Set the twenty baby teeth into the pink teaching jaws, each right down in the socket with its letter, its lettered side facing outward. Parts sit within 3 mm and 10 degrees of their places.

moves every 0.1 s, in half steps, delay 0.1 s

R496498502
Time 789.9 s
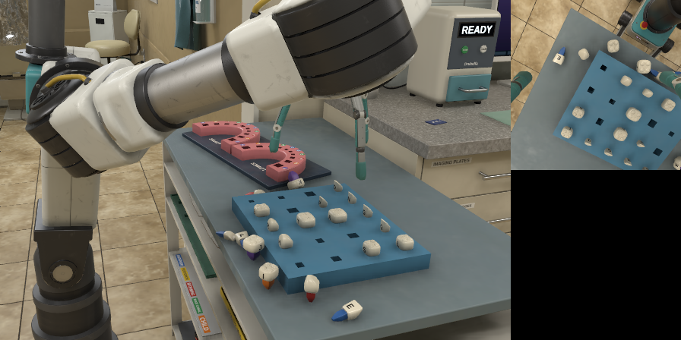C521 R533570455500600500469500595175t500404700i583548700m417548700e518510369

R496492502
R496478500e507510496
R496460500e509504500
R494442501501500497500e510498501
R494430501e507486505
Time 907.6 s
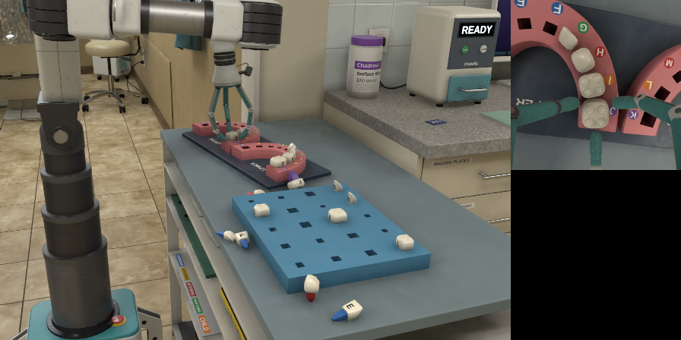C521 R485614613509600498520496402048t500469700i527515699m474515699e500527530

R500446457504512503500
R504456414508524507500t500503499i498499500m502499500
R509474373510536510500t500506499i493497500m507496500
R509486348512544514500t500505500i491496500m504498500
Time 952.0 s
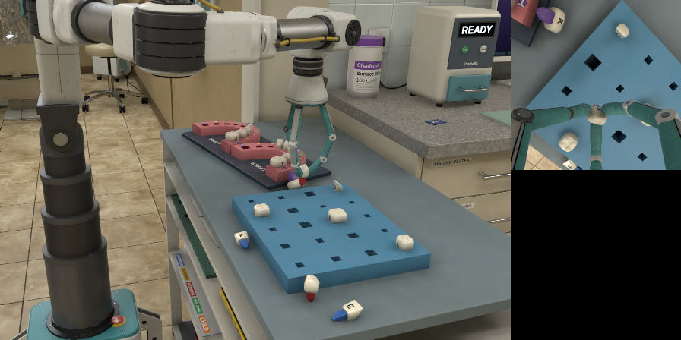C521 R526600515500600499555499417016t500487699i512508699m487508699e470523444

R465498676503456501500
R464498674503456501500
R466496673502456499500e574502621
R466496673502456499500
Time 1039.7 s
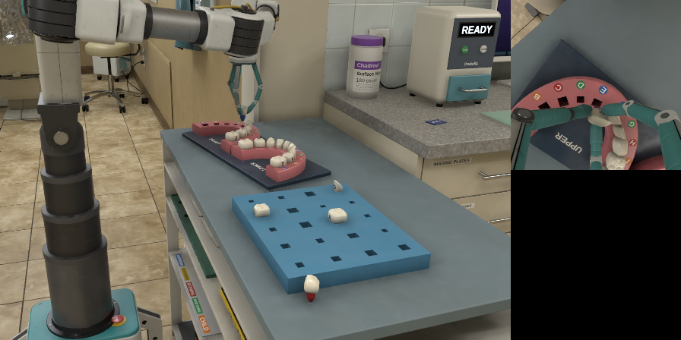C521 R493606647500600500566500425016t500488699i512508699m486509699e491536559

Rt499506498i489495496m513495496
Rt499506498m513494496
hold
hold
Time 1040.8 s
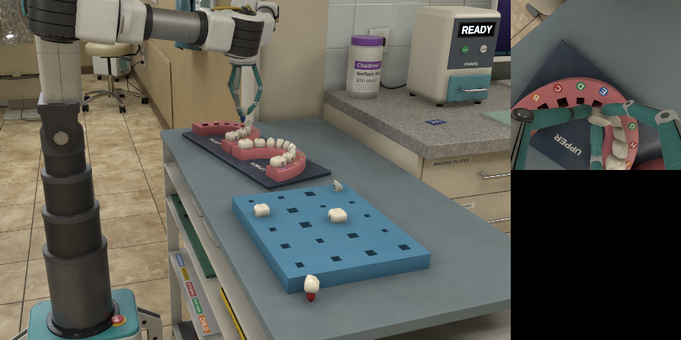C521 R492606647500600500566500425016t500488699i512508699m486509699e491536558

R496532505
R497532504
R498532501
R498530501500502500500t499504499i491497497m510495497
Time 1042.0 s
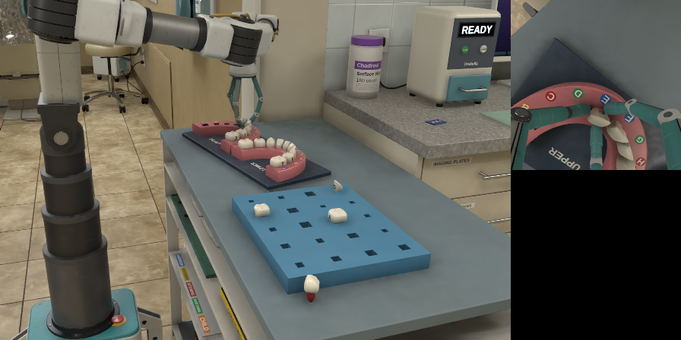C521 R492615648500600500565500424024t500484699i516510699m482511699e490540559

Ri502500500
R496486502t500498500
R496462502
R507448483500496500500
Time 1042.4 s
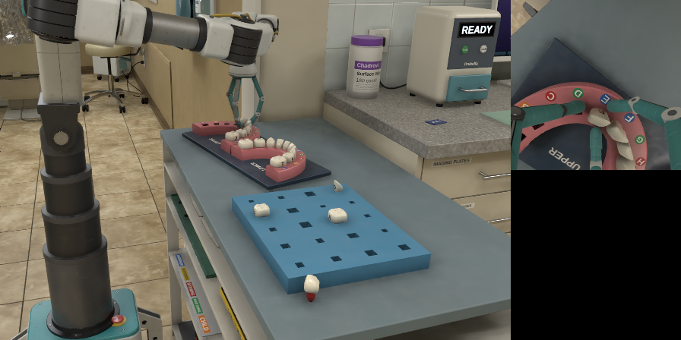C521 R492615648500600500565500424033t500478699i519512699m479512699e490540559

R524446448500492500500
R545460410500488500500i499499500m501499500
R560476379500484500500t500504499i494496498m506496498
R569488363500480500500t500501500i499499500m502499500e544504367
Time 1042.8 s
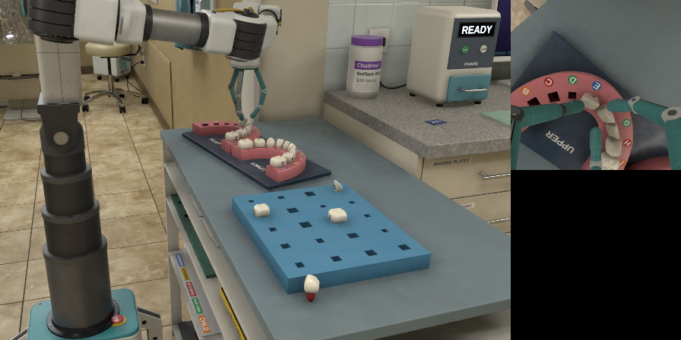C521 R496607639500600500569500427033t500477699i519511699m480512699e495536547

R572496355500480500500t500502500i498499500m503499500
R573498354498480501500t500505499i493496498m507496498
R573498354498480501500t500500501i499500500m501500500
R573498356498478501500t500499501i503501501m498501501
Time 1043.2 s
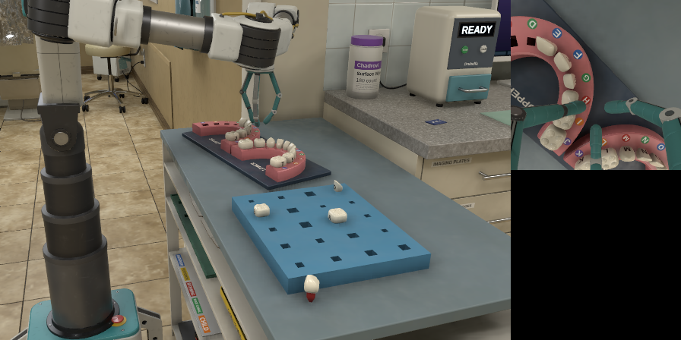C521 R506607619500600501575500434024t500480699i515509699m484509699e500537530

R573498356498478501500
R573498356497480499500
R572498355497480499500i501501500
R572498355499480498500
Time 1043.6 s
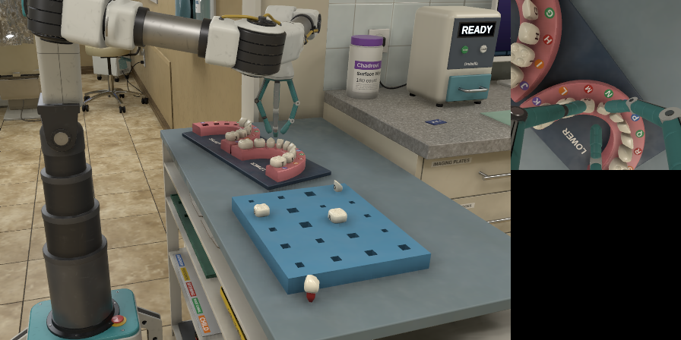C521 R518607596500600500582500443028t500479700i518510699m483510700e500536508

R572496355500480500500
R572496355500480500500
R572496355498480501500
R574498355498480501500
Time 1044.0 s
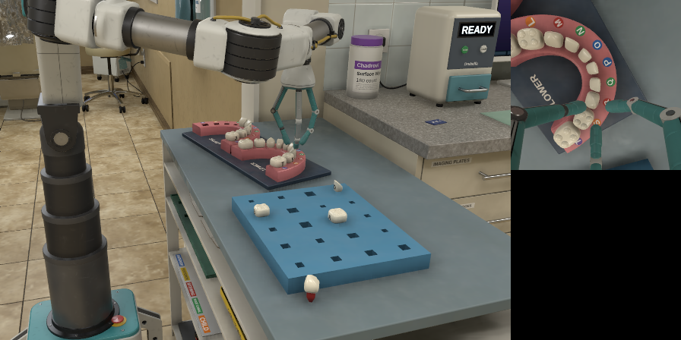C521 R529606572500600501588500453028t500479700i518510699m483510700e497535489

R574498355497478499500
R572498359499480498500
R567498366499480498500
R557498386500484500500
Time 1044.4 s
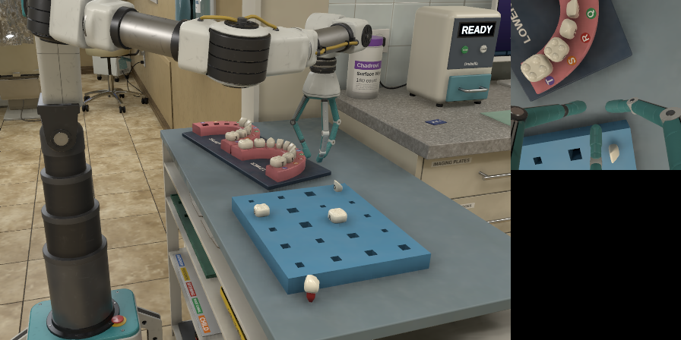C521 R542606546500600500594500465028t500479700i518510699m483510700e490533472

R545502410500486500500
R528504442
R512502468
hold
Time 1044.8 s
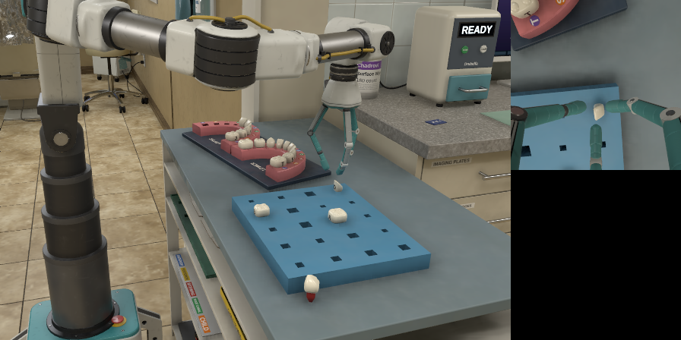C521 R549607532500600501596500471028t500479700i518510699m483510700e488533467

hold
R498498501
hold
R498500501
R499516503
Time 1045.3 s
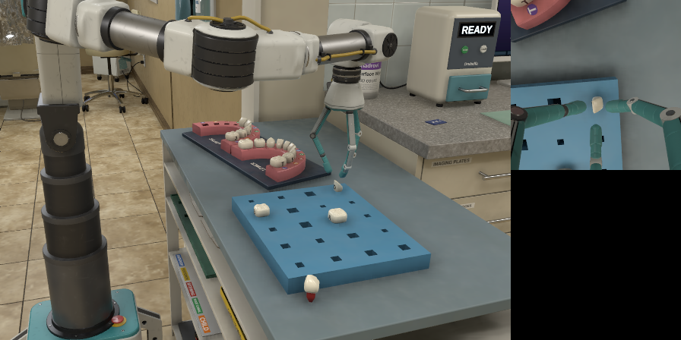C521 R549607531500600500596500472028t500479700i518510699m483510700e487532466

R502534504
R502548504
R502548504t500503500i498499500m503498500
R499538503t500505500i496498500m504497500
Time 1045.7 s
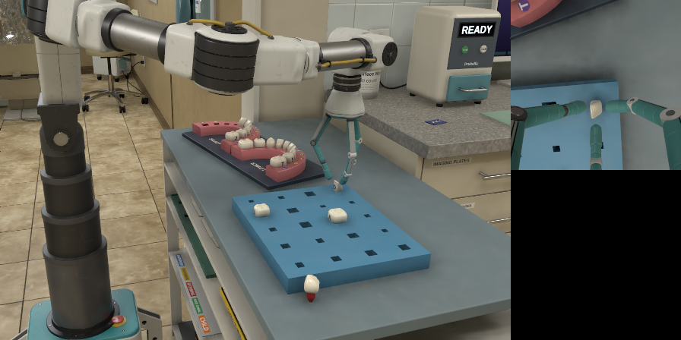C521 R550614531500600500596500471028t500480700i518510699m483510700e488535467

R496524502t500505500m505497500
Rt500505500i496498500m505497500
R496504502t500505500i496498500m505498500
Rt500505500i496498500m501500500
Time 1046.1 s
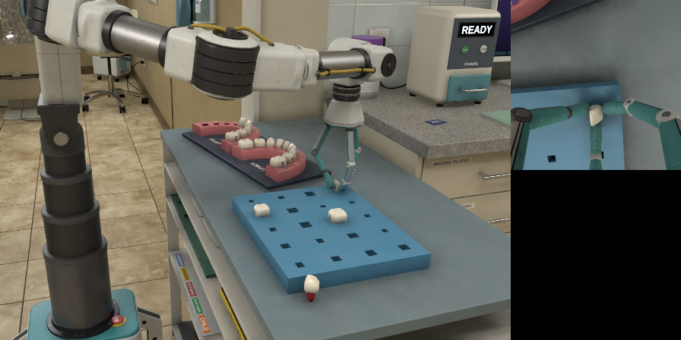C521 R550617531500600500596500472016t500486700i513508700m488507700e488536468

Rt500502499i499499499m502499499
Rt500506498i494496498m508495497
Rt500510496i488492495m515491494
R498484501t500509497i489493496m513492495
R498462501t500510497i488493496m513492495
R495430507500502500500t500508497i490494496m511494496
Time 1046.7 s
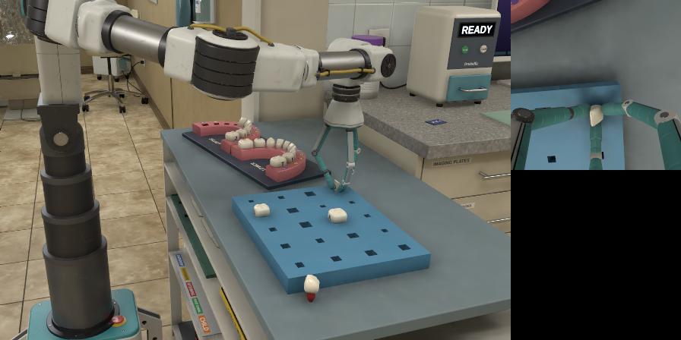C521 R550617531500600500596500472013t500487699i512507699m489506699e488536468

R490404515500506500500
R474402541500520500500
R453424577498542501500
R434454613498562501500
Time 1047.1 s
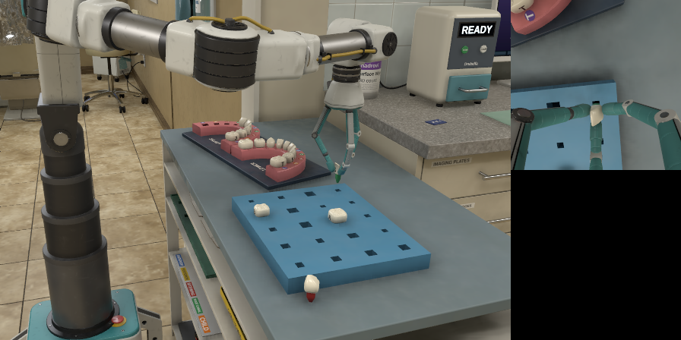C521 R548603534500600501594500466013t500487699i512507699m490506699e489531469

R424476637498574501500
R417490645500580500500e532506576
R414494648500582500500t500509497i488493495m512492495e531506583
R412498649500582500500t500510496i486492494m514491494
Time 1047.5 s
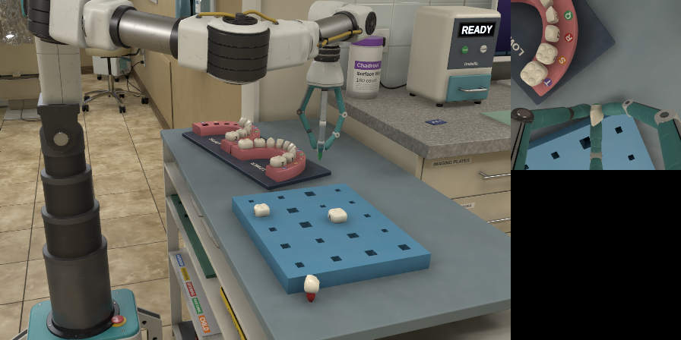C521 R539600552500600500578500437013t500487699i512507699m490506699e493531477

R414498648500582500500t500512496i485491493m515491493
R414500648500582500500i485491494
R413498647502584499500
R413498647502584499500
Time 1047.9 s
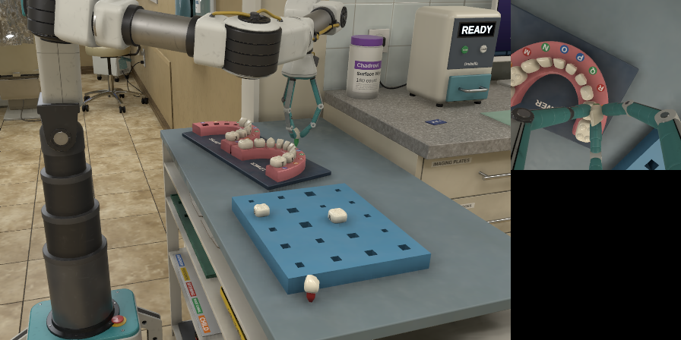C521 R526600576500600500543500410013t500488699i512507699m490506699e498533493

R414498648502584499500
R414498648502582499500
R414498648500582500500
R414496648500582500500
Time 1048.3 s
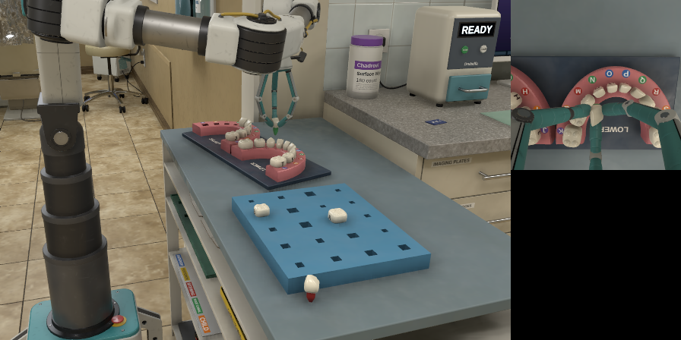C521 R512600603500600500493500400013t500488699i512507699m490506699e501535518

R414498648500584500500
R414498648502584499500
R413498647502584499500
R416502643502580499500t500507498i490493496m511495496
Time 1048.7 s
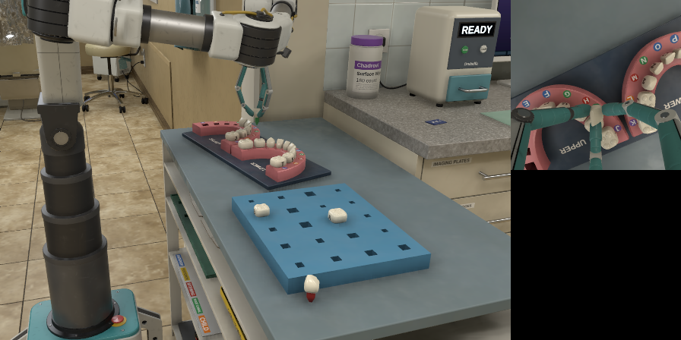C521 R501600623500600500455499411013t500488699i512507699m490506699e499536536

R421508636502576499500
R434522610502562499500
R454536575502542499500t500508498
R475540538
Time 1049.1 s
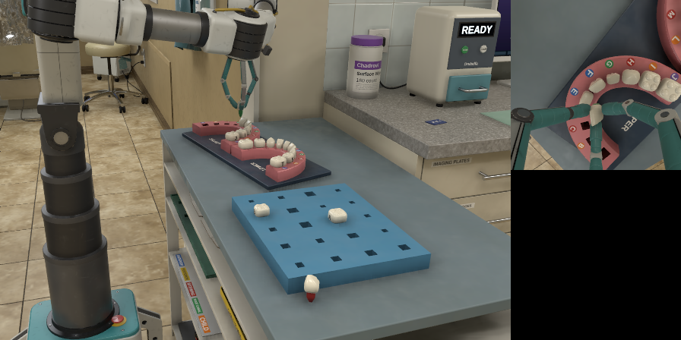C521 R490601646500600500423500436013t500487699i512507699m490506699e491536557

R488528516502510499500
R496514505
hold
hold
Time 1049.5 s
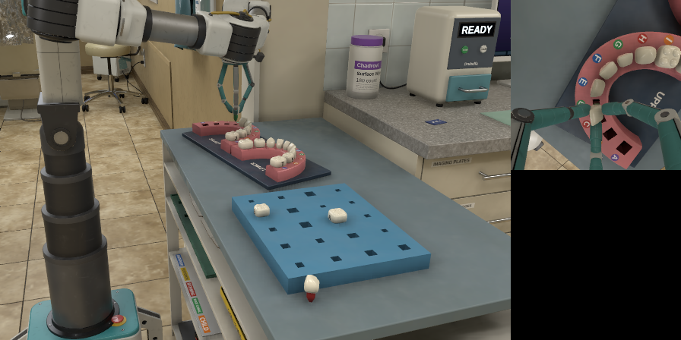C521 R487606651500600500417500445013t500487699i512507699m490506699e489539561

hold
R497514499
R496532500498500501500
R496544500
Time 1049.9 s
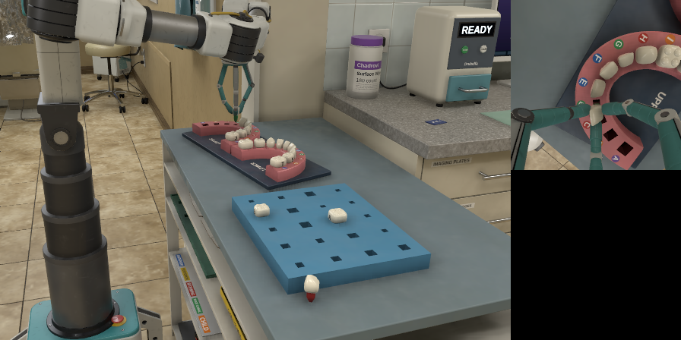C521 R487608650500600501417501445013t500487699i512507699m490506699e489539561

R496546502t500506498i492495497m507495497
R496534502t500502499i497498499m503498499
R498522501t500499500i501500500m500501500
Rt500499500i501501500m499501500
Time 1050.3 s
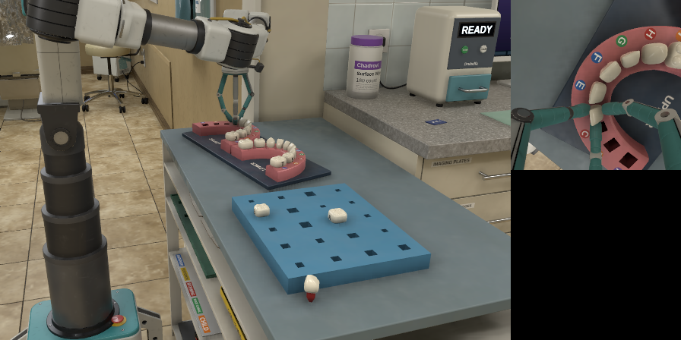C521 R487614651500600500417500445014t500486699i513507699m489506699e488543561

Rt500498500i502501500m498501500
Rt500498500i502501500m498501500
Rt500494500i505503500m494503500
Rm494503500
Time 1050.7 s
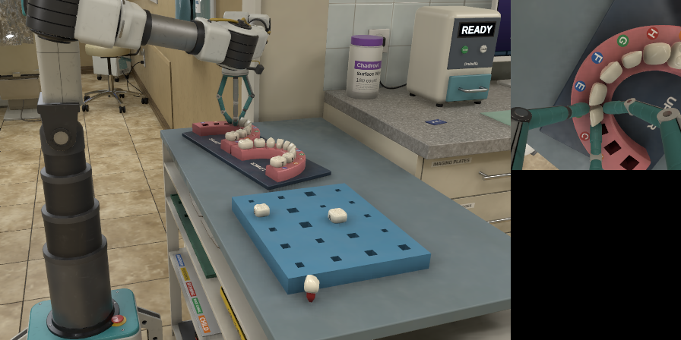C521 R487615651500600500417500445020t500484699i515509699m487508699e487543561

Rt500496500i502502500
hold
R497484499
R497460499
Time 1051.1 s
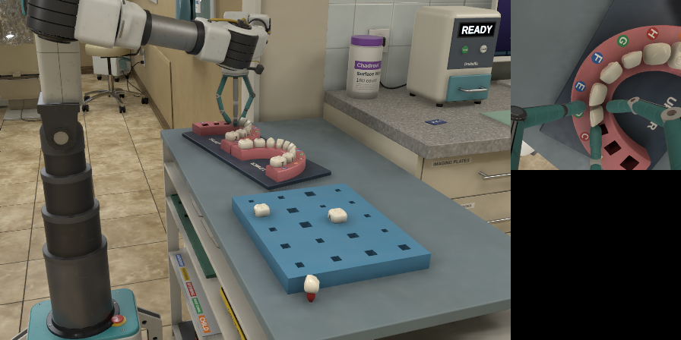C521 R487615651500600500417500445030t500479699i518511699m482510699e487543561

R501444477500496500500
R511446435500486500500
R520462389500476500500t500496500i503501500m497502500
R529480355501468502500
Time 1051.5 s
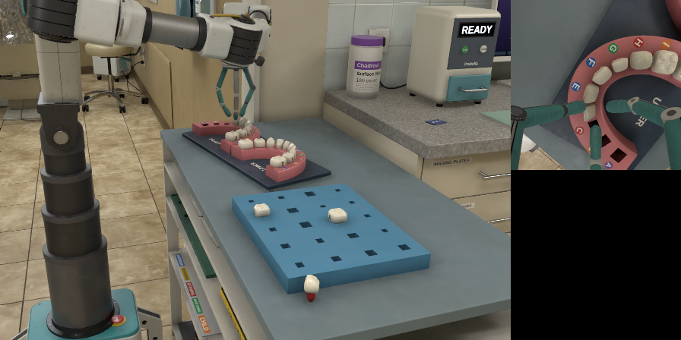C521 R487608646500600500419500442030t500479699i518511699m482510699e490540558

R531490338501464502500m497502500
R532494331502462504500e542514332
R532496331501460502500
R532498331501460502500
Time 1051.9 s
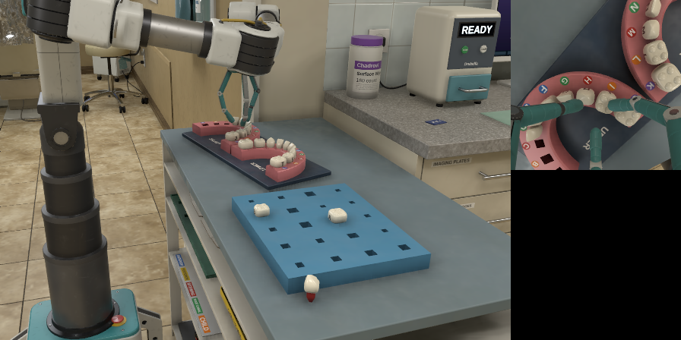C521 R493606617499600502434501425037t500475699i521512699m478513699e499541527

R530498332501462502500
R530498332501462502500
R532498331501462502500
R532498331501460502500
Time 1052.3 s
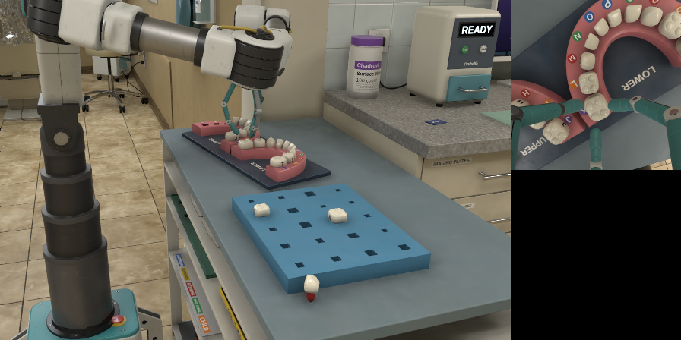C521 R497606593499600503449502414037t500475699i521512699m478513699e499541506

R533498333501462502500
R533498333501462502500
R531498334501462502500
R532498331503460501500
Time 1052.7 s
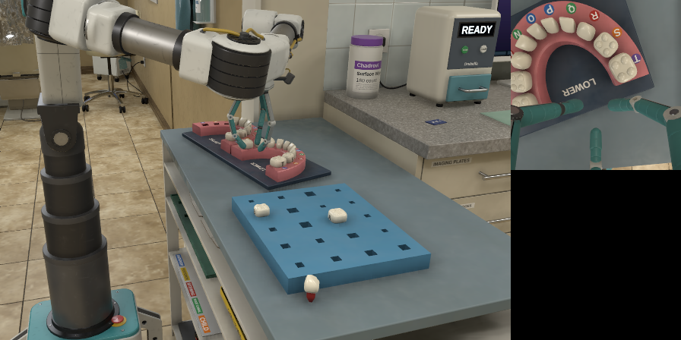C521 R502606566497600504468503405037t500475699i521512699m478513699e493540479

R532496331503460501500
R532496331503460501500
R533496333502462499500
R531498334502462499500
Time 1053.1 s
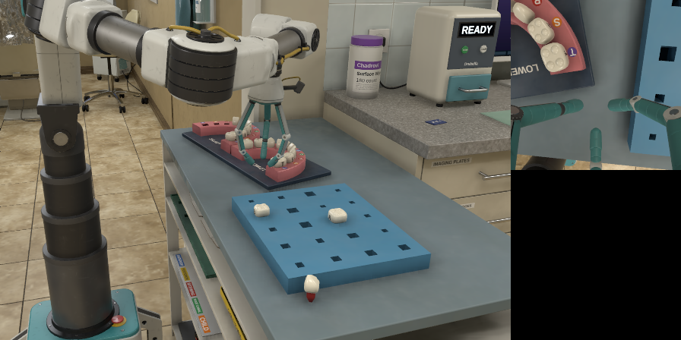C521 R507606539496600505489505401037t500475699i521512699m478513699e479536456

R532498331502462499500
R532496331504460498500
R532496331504460500500
R532496331504460500500
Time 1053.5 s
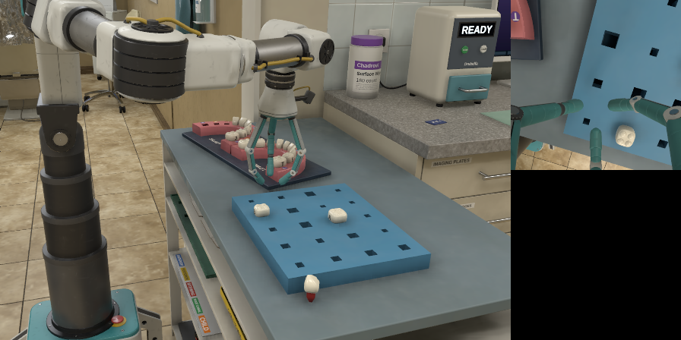C521 R512606509495600506513507401037t500475699i521512699m478513699e459529436

R533496333502462499500
R532496331502462499500
R532496331504460498500
R532498331504460498500
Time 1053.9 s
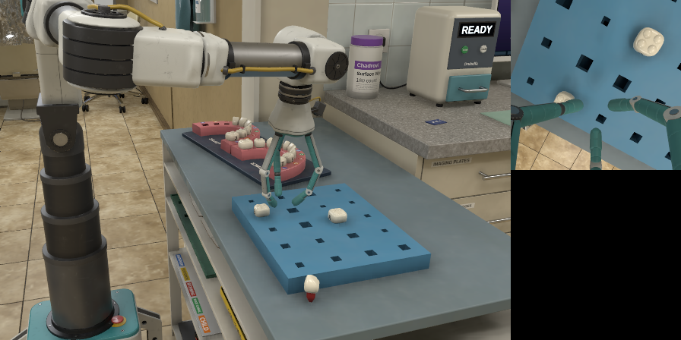C521 R516606485494600507530509405037t500475699i521512699m478513699e449526430

R532498331504460498500
R533498333504460498500
R532496335504462498500
R530496341504464498500
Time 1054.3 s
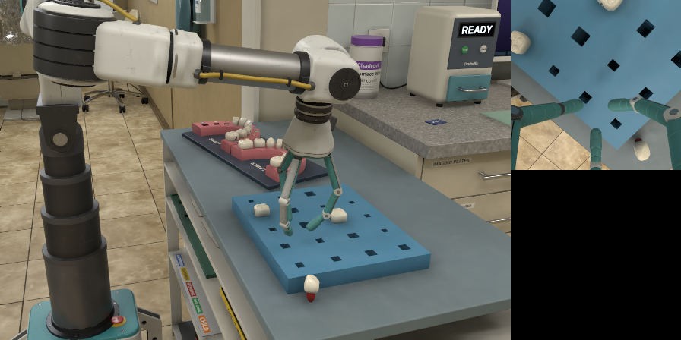C521 R522606455492599509552511416037t500475699i521512699m478513699e441522426

R525502364504468498500
R517512400501476497500
R510516438501484497500
R504512469499492498500
